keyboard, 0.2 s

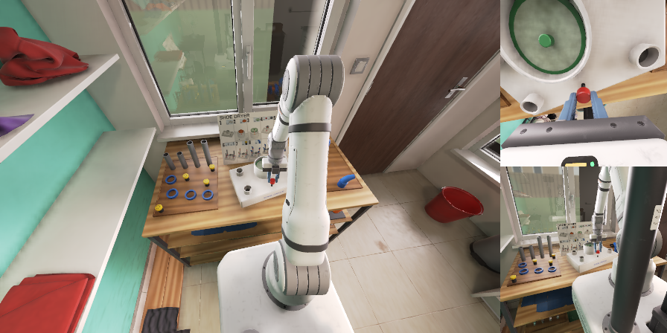R 113 669 497, 0 99 -17, 100 0 1, 26. Base. Head -12 49. Camera 790, 0 75 66, 100 0 0

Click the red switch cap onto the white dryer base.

> f6 x11
